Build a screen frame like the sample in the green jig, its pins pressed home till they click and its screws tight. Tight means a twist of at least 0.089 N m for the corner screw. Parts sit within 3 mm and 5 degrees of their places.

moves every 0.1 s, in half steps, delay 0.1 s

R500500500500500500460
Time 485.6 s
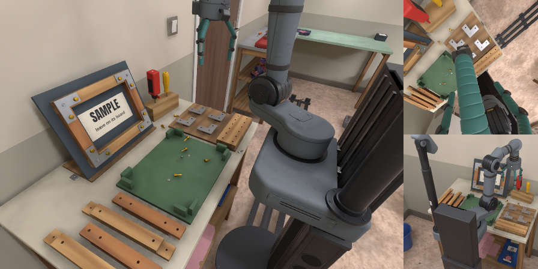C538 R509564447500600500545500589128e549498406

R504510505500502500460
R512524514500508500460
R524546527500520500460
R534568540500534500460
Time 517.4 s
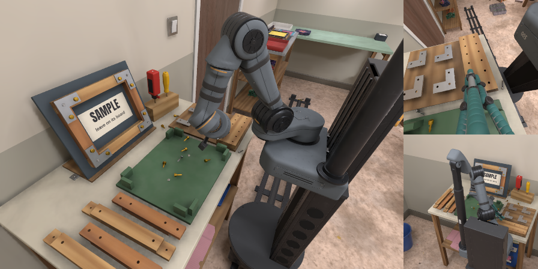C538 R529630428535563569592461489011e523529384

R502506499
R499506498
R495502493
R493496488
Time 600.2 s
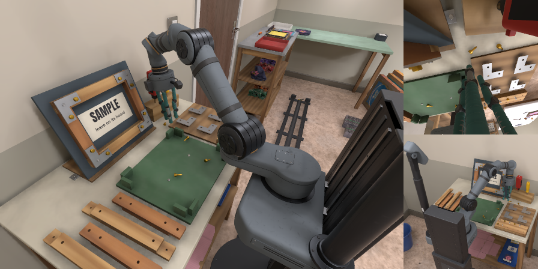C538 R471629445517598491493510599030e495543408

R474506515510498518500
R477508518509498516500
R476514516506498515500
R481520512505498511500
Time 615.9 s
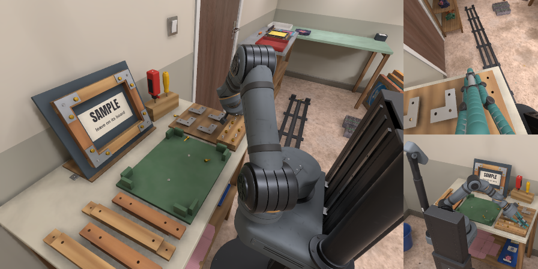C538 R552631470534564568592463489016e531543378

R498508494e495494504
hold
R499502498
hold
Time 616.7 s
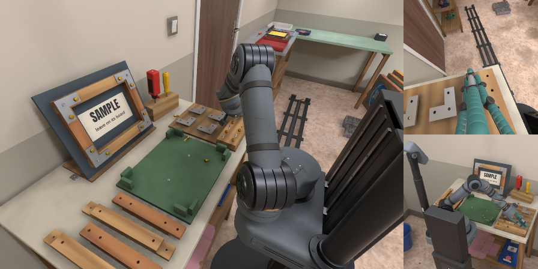C538 R551633470534564569592463489016e531543379

hold
hold
R500492500
R500476500
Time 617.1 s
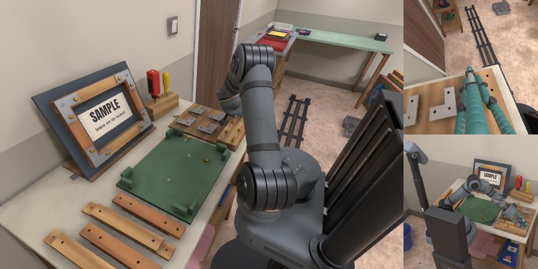C538 R551632469534564569592463489026e531543378

R493464488493494494500
R479462465484482487500
R469472446474470480500
R461486434467462473500
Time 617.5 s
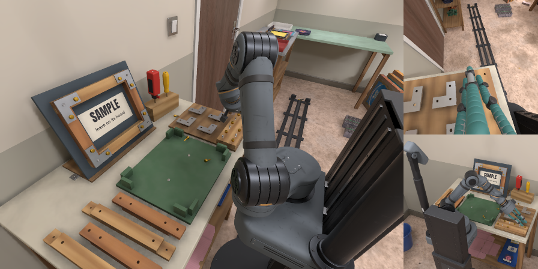C538 R548625464533567566590456501026e529536375

R460496430462456471500
R461500434462454472500
R465502437463452474500
R466504439464450476500
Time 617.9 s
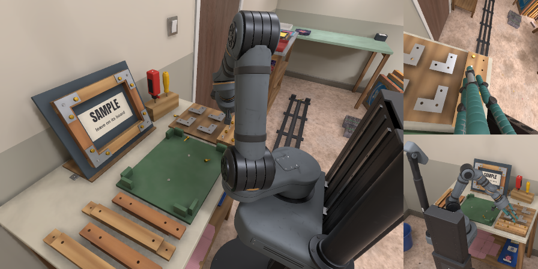C538 R540624449528577557572444541026e525525368

R466504440465448478500
R468504444465446478500
R470504443466446482500e502494473
R470504443467444483500e502500469
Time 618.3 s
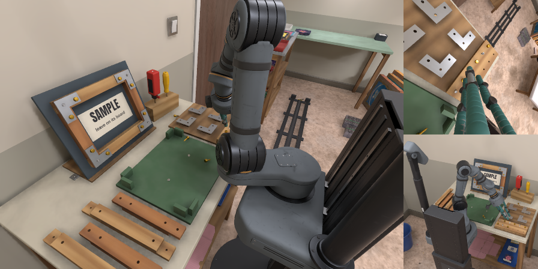C538 R533624437522586545538449578026e524519363

R466502440468442485500e502498473
R466502445470442486500e502498478
R469502446471442488500e502498480
R467502442472440490500e501498482
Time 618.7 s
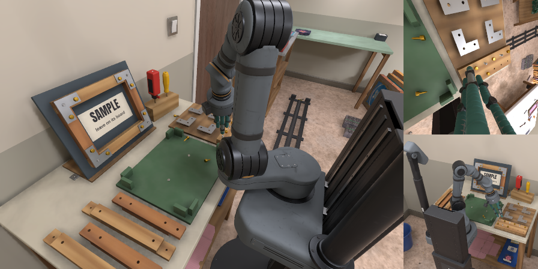C538 R525625424515593533495468595026e525518356

R467502442474440494500
R468502440474440496500
R466502439474438496500
R464502435475436497500
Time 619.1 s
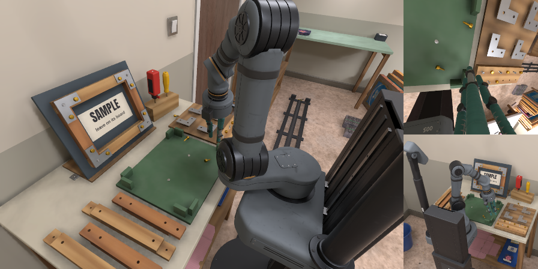C538 R518625411508598519451487586026e525518352

R462508431477438501500
R462516429478440505500e496504486
R469524441483448505500
R480530458489462505500
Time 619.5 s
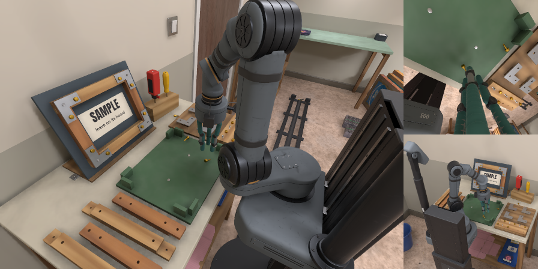C538 R509627396501600505418498556026e525518348

R488530481494480502500
R496522495496492502500
R501512497
R503506501
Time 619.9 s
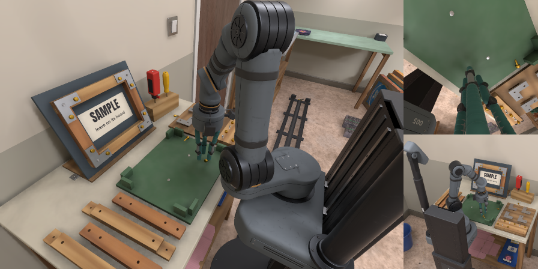C538 R507633392499600501410499544026e524519351

hold
hold
hold
hold
R499514498
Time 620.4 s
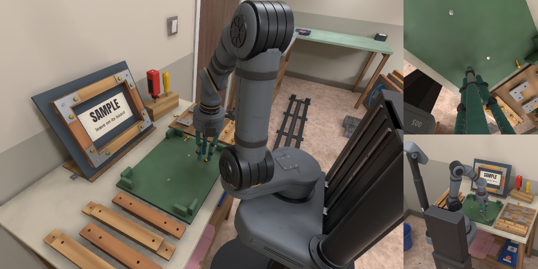C538 R507633392499600501411499545026e523519352

R501528497499500498500e490510517
R502528499e492512516
R502522499e495510513
R500512500e496504506
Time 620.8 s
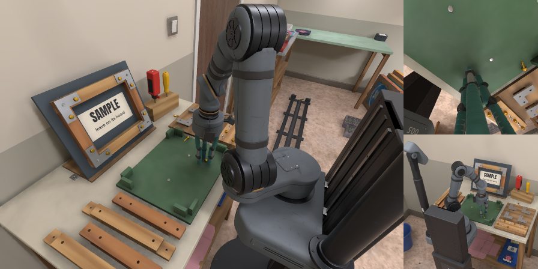C538 R508639392500600501411500545026e522520355

R500504500500502500488e501502502
Re503502501
R500502500
hold
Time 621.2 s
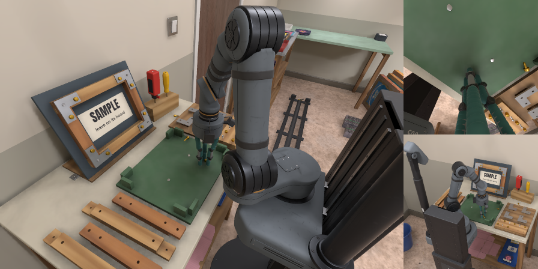C538 R508640392500600500411500545016e522521356

hold
R500482500
R502458504500502500500
R511436517505514502500
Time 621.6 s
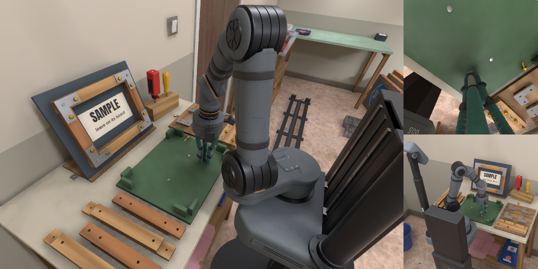C538 R508637392500600501411500546016e522521355

R524426536511530506500
R544440564516546508500
R559466588520556511500
R565486599520562516500
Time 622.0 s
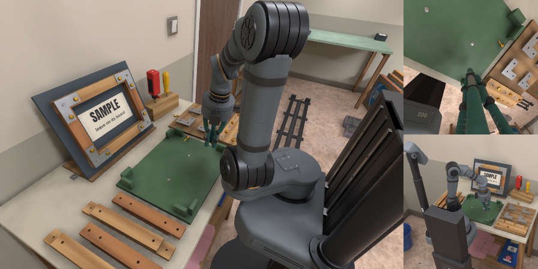C538 R515623402496599511426489567016e527518346

R564496595521564519500
R561500589520562522500
R559500584519560525500
R560498586520560526500
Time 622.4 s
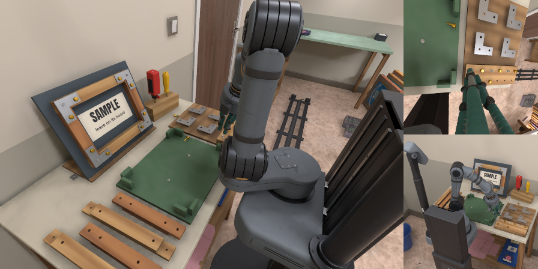C538 R528622422489595529468470590016e528518353

R562498585519560529500e531512543
R562500585518560532500
R562500585517558536500
R564498590516554539500
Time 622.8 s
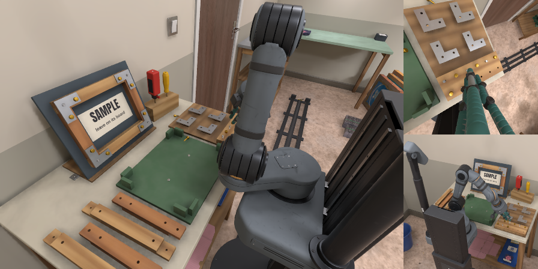C538 R541622441484587546518457588016e535520363

R566500596514552540500
R563504593514546538500
R557512585512540534500
R541522561509528527500
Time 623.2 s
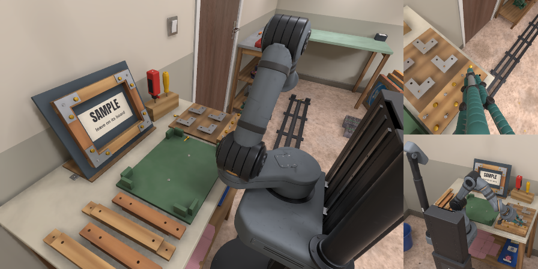C538 R555623461480577560560461570016e545527377

R524528536507516517500
R511524515505508507500
R500516504
R497508499
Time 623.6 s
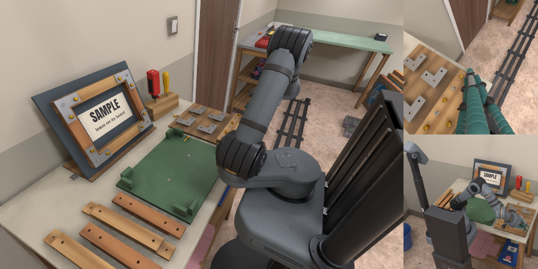C538 R560628468478572565571466562016e552533384

R499504498
R500502500
hold
hold
hold
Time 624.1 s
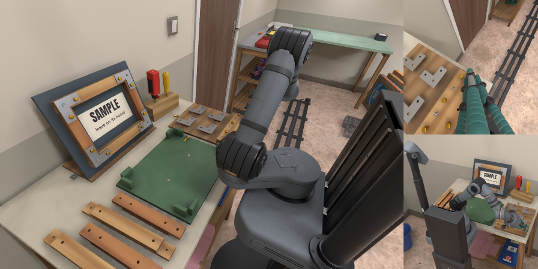C538 R560629468479572566571465561016e553534384

R497506499
R496510500
R497512499
R499510498
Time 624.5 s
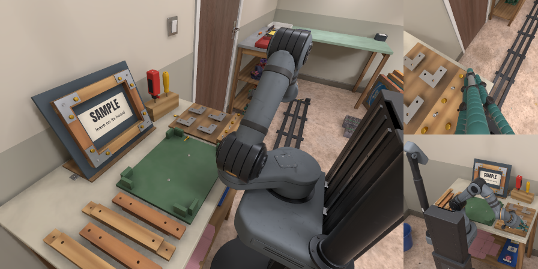C538 R559630468479572566571465561016e553535385

R502504495
R503500492
R502500490
R502502490498500501500
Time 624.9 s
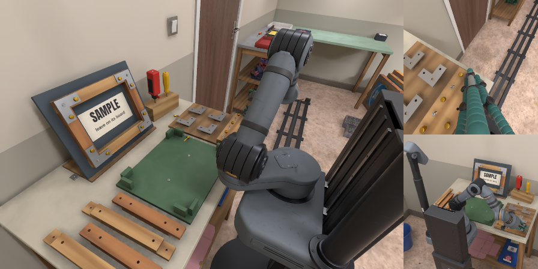C538 R560631467479572566571465561016e553535384

R503502492
R501504493
R501506493
R502508495
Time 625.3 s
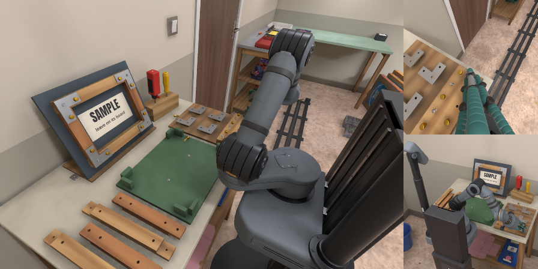C538 R560632466478573565571466561016e554535384

R501506497
hold
hold
hold
